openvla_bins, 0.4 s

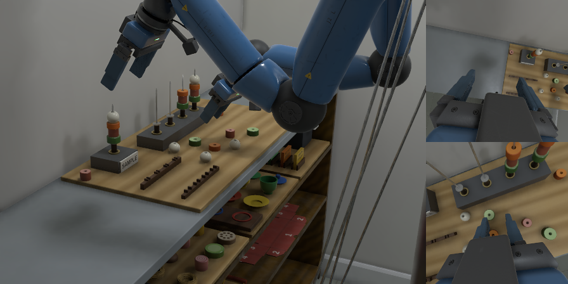R -5 -73 1721, -49 63 61, 58 -29 76, 38. L -176 -132 1280, -47 72 50, 42 -32 85, 94. Base. Camera 651, 2 -93 -36

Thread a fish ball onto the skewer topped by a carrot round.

153 167 84 127 127 128 102 128 128 128 128 128 128 255 128 128 128
